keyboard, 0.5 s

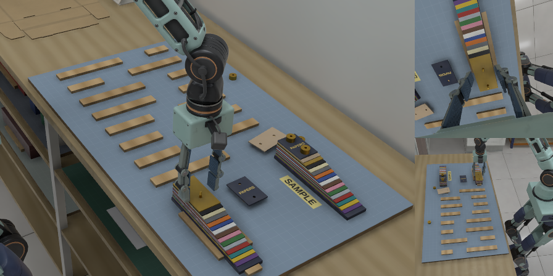R 28 811 931, 0 100 0, -82 0 -57, 55. Base. Camera 894, 3 60 80, 100 -5 0

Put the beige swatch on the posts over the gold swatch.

> d31 r23 w46 e15
